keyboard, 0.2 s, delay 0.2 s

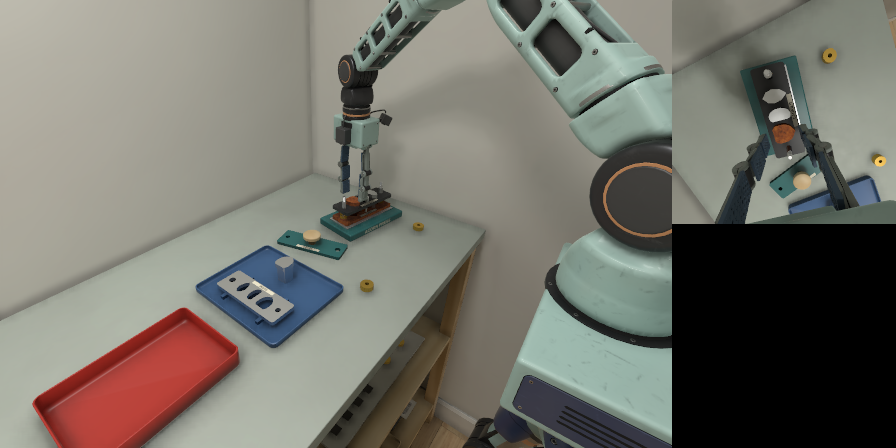R 50 406 847, 1 100 -1, 67 -1 -74, 52. Base. Camera 514, 1 52 86, 100 -1 0

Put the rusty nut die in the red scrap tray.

> f7
